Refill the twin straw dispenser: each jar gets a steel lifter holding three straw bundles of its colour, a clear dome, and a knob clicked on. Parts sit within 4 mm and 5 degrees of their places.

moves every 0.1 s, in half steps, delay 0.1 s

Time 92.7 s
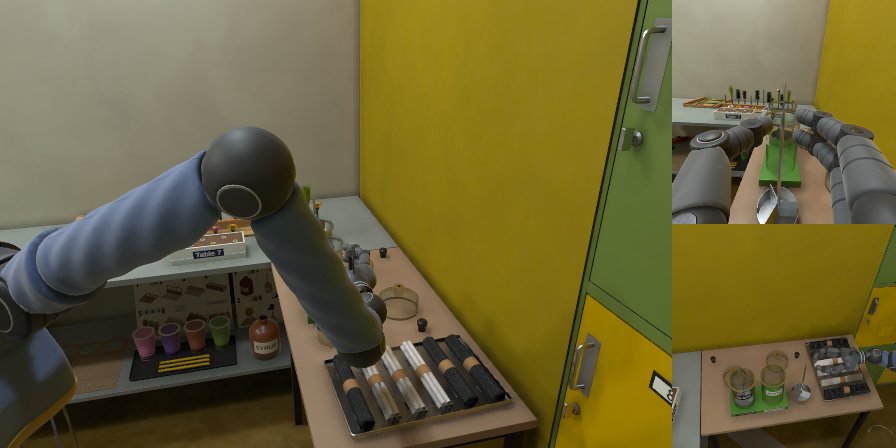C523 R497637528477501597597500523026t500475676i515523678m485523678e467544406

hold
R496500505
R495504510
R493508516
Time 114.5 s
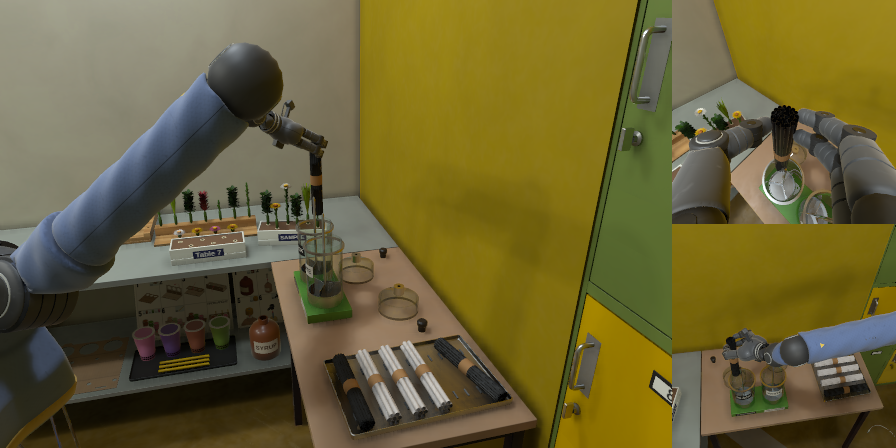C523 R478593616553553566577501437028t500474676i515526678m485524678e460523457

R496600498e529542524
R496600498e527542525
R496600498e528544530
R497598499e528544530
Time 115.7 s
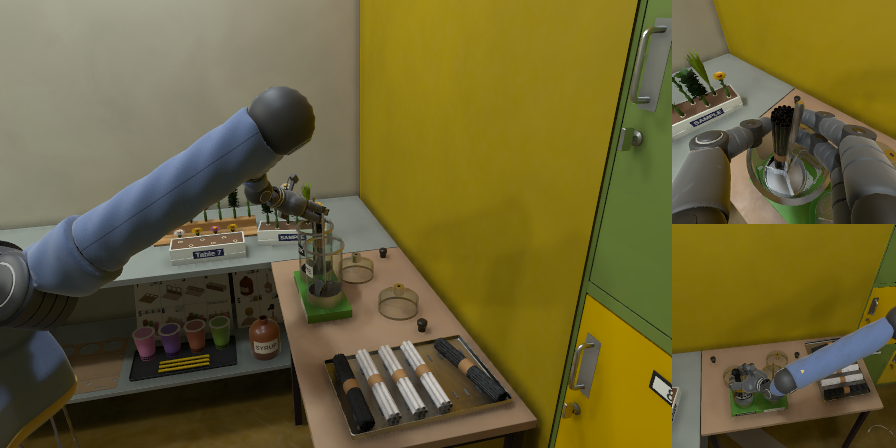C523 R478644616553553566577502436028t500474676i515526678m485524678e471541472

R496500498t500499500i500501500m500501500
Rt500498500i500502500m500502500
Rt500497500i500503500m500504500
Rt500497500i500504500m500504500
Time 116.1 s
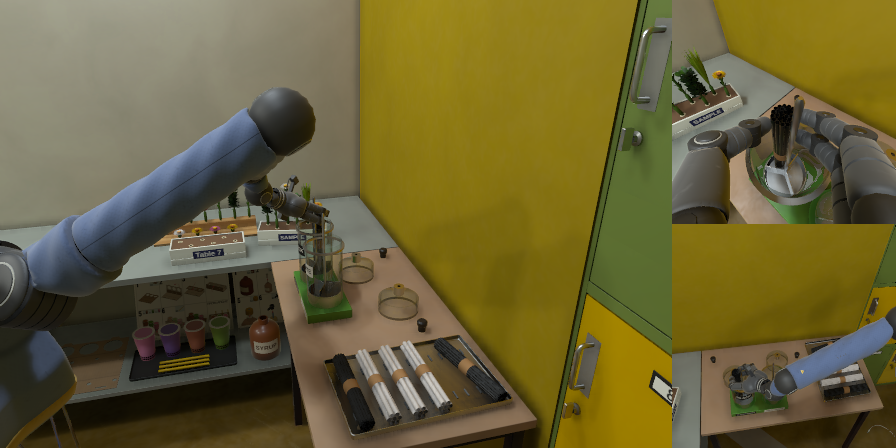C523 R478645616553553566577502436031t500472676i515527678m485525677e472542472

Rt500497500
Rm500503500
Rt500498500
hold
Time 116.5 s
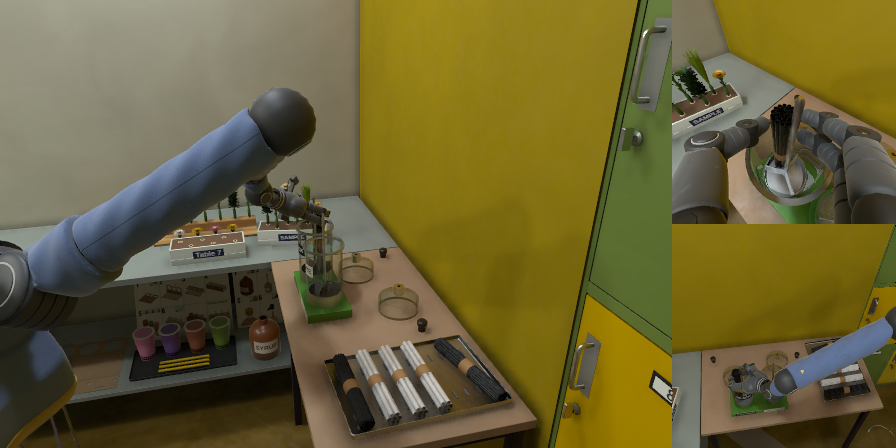C523 R478645616553553566577502436038t500469676i515531678m485529677e472542472

Rm500501500
R497494499
hold
R497492499
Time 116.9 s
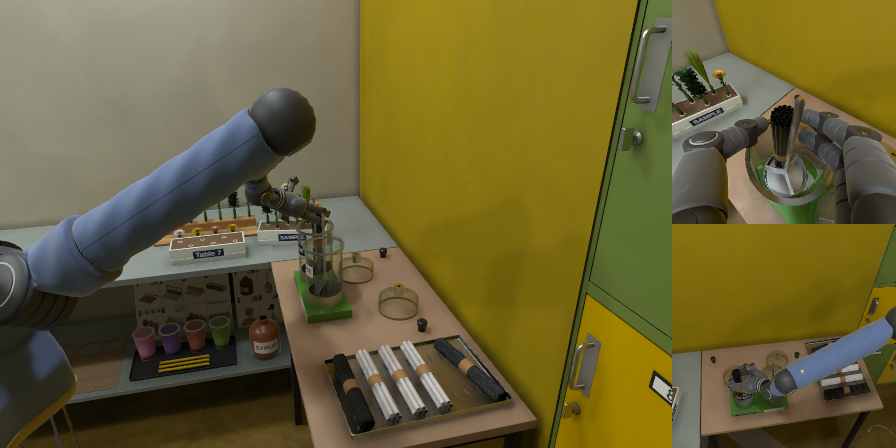C523 R478645616553553566577502436041t500468676i515531678m485530678e472542472

R497490499
R497484499
R496480498
R496472498
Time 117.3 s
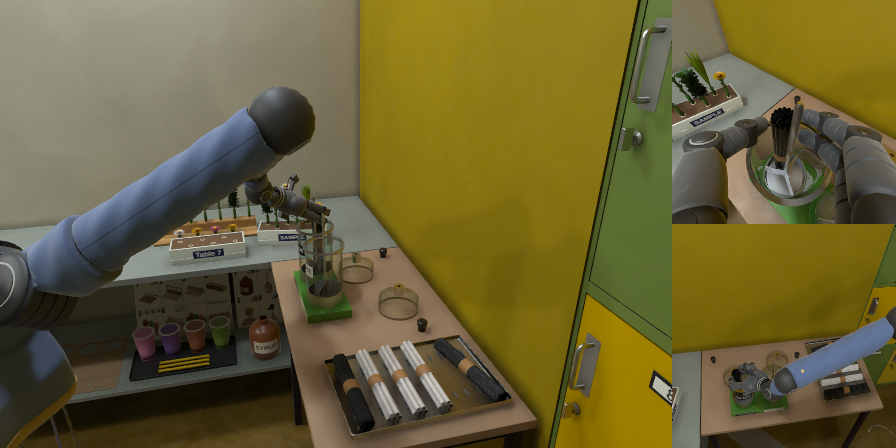C523 R478643616553553566577502436041t500468676i515531678m485531678e471541472

R497468499
R497466499
R497472499
R497482499
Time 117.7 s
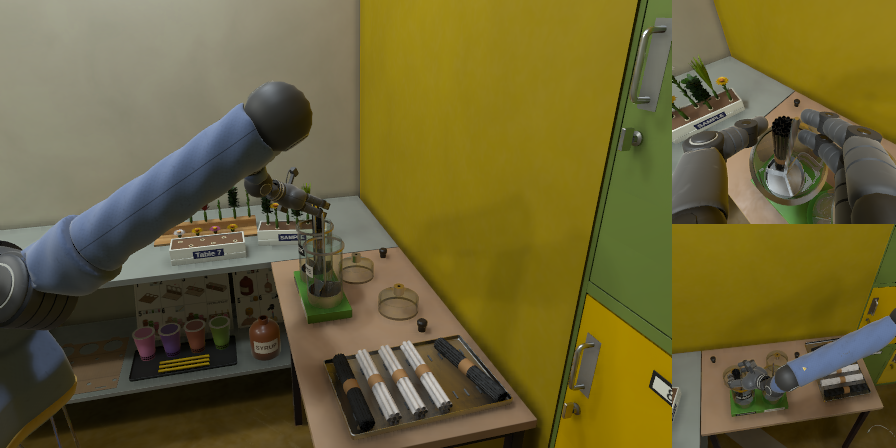C523 R478638616553553566577502437041t500468676i515531678m485531678e470538470

hold
hold
hold
hold
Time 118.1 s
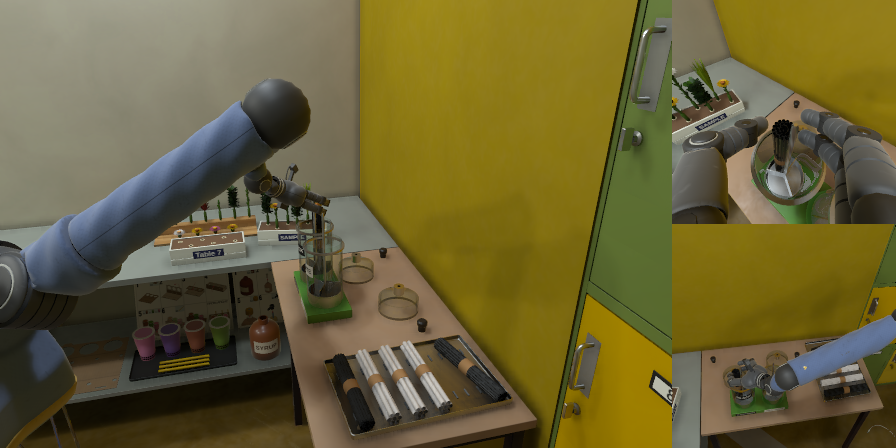C523 R478636616553553566577502436041t500468676i515531678m485531678e470538469

hold
R500480496500502504500e509510485
R501464490505504511500m500501500
R508444479507508519500t500504499i500497499m500498500
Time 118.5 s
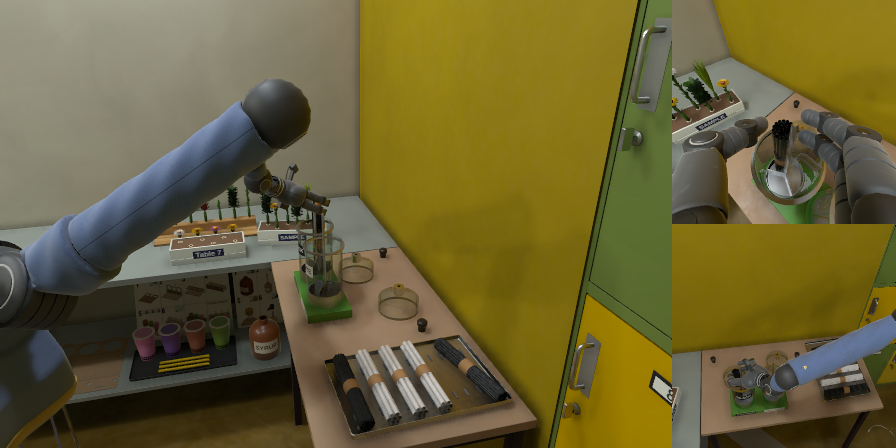C523 R478635616553554566577503436041t500468676i515531678m485531678e470538468

R517434466508510528500t500501500i500498500m500499500
R529430449509514537500t500505499i500496499m500497499
R539434431509518544500t500499501i500501501m500501501
R549450416504520549500t500504500i500498500m500497500e532560388
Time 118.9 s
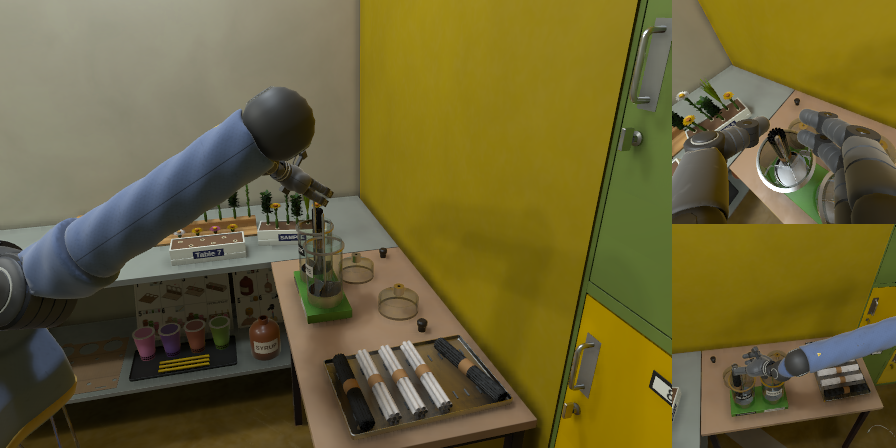C523 R482623609547559566570521431037t500470676i515529678m485529677e473540453

R554470405500522549500t500498501i500501501m500500501e532572396
R560492399496526550500e527572410
R562508395492528552500e522570425
R561518397489530551500m500501500e518564442
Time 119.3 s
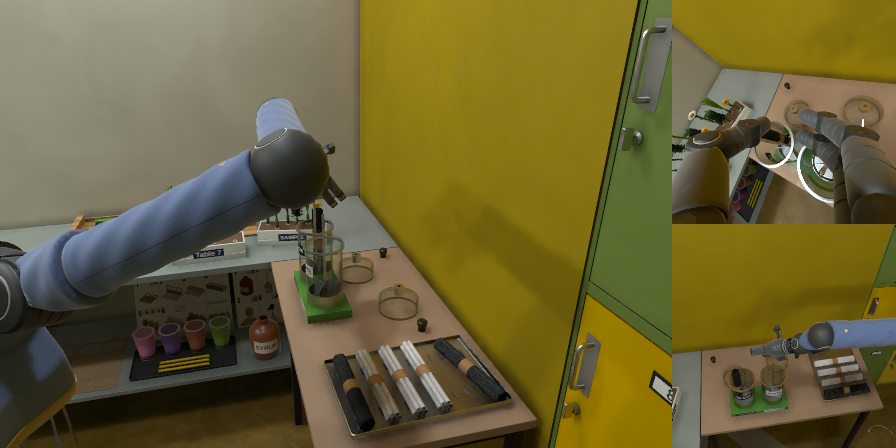C523 R493617590533572561546544423036t500470677i515529678m485529678e478553430

R562528395486532549500e515556456
R561534397483534548500e512546469
R559540398482536547500e504524476
R558544400481538545500e491488477
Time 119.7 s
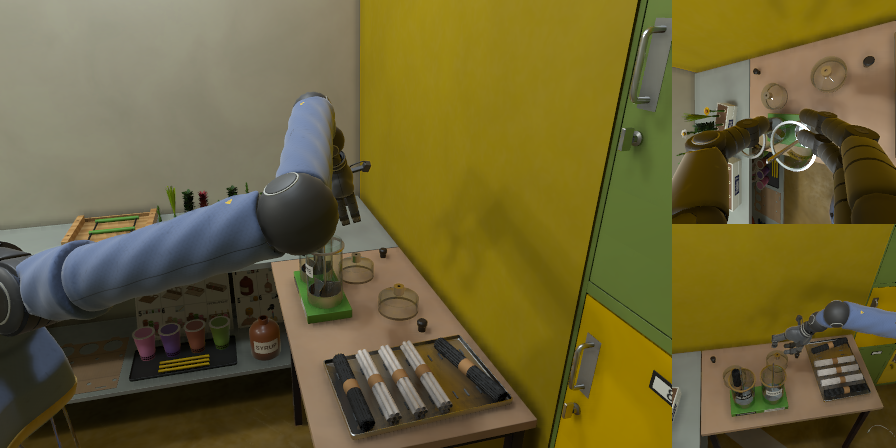C523 R506623568516586549511548413038t500469677i515529678m485529678e482566419

R557546401481540542500e477454481
R557546399482540539500e475452483
R559548398484540538500e484472486
R558552400487542536500e491488485
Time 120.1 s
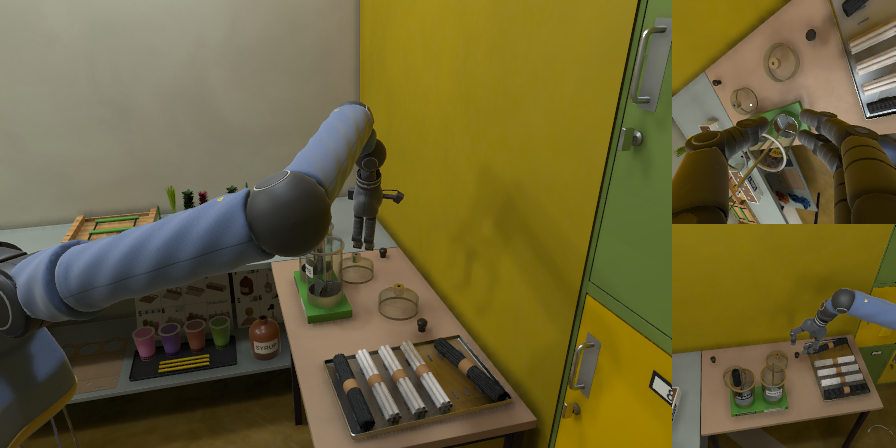C523 R517633547499593537472535411038t500469677i515529678m485530678e478561413

R557556401489542532500e495500480
R555558400493540530500e499520472
R554558401497538530500e501526467
R551560405502538529500e491512463
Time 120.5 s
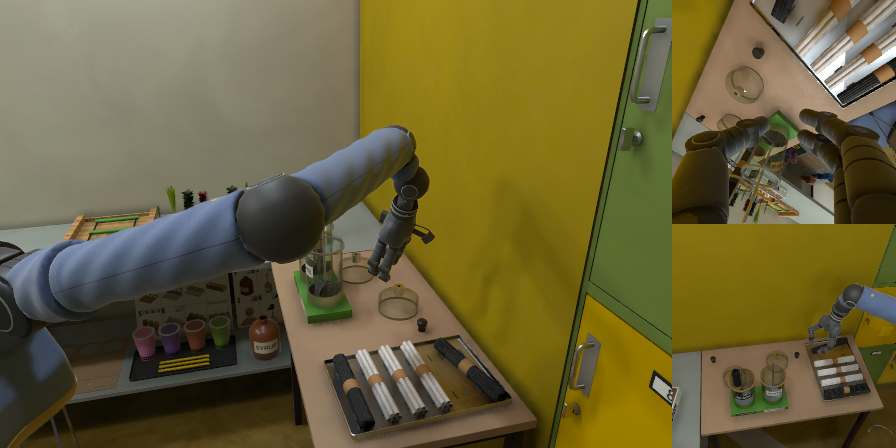C523 R530645526485593534440518422038t500469677i515529678m485530678e477562406

R550562403505538527500e484496463
R549564401507538526500e484496463
R551564400509536525500e490510464
R550568403510534527500e501542464
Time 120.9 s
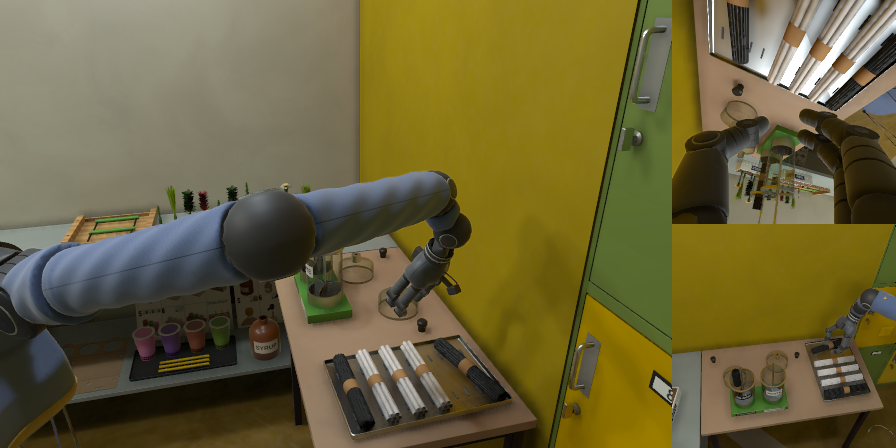C523 R541659506475587543418505442038t500469677i515529678m485530678e473562397

R547572405510532527500
R546574408510528527500
R543572414506524525500
R535566427504520521500
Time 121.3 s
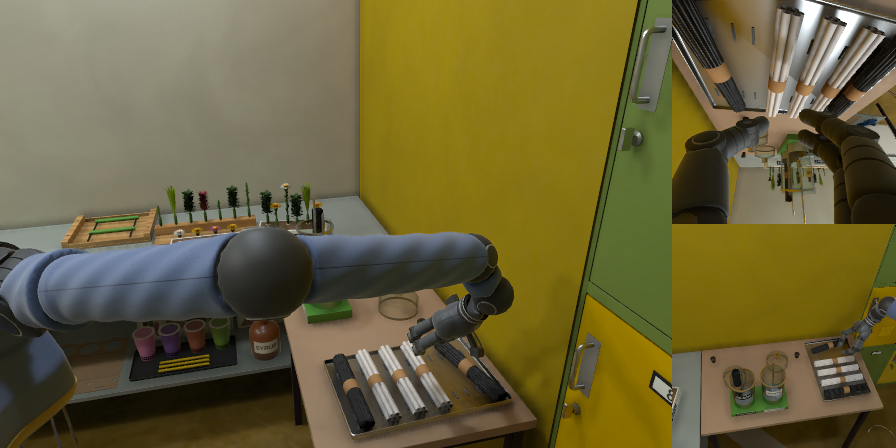C523 R551674486470578555408491463038t500469677i515529678m485530678e474573389

R528556438501514516500
R518544453499508510500
R512532467499506506500
R503516482
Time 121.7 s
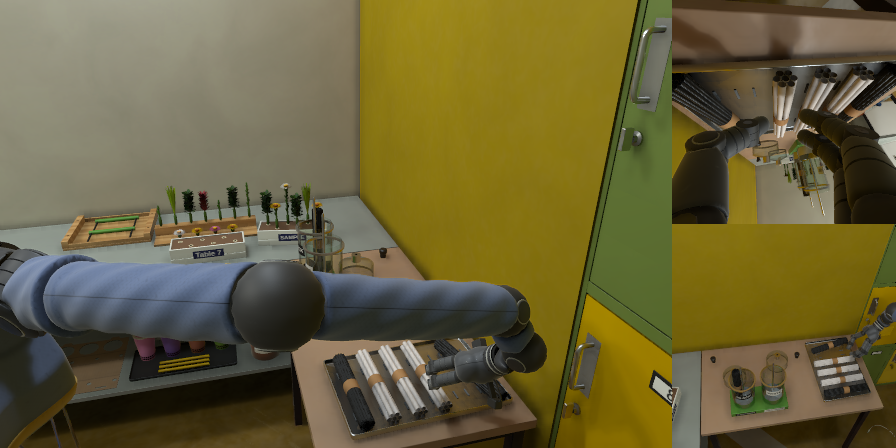C523 R558687472466572560406479472038t500469677i515529678m485530678e477583389

hold
hold
R496496500
hold
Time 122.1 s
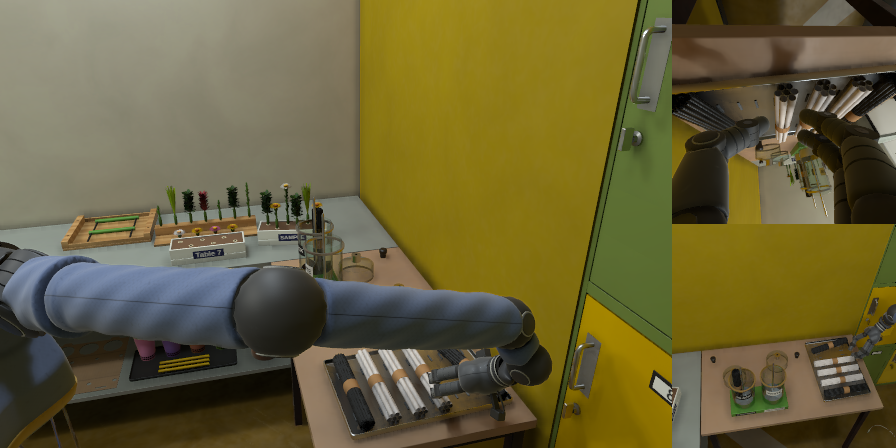C523 R559689470466572561406478474038t500469677i515529678m485530678e477585389

hold
R494502499
R493510500
R491516501
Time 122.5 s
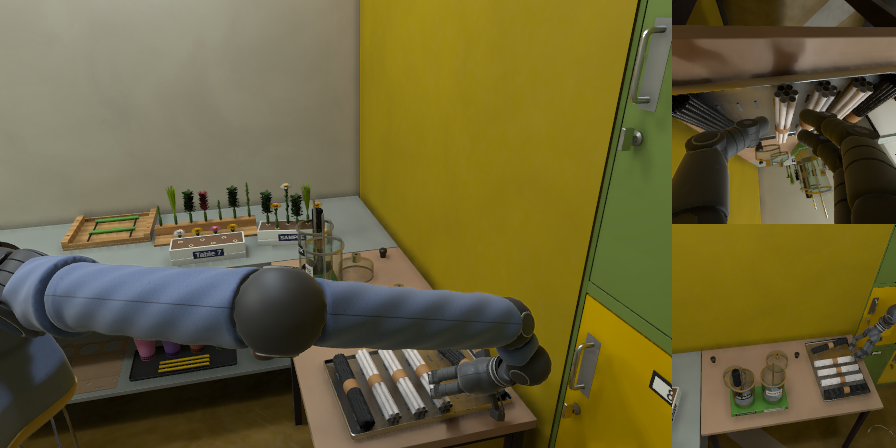C523 R559690470466572561406478474038t500469677i515529678m485530678e477585389

R490518499
R490522499
R489524497498500501500
R490522499
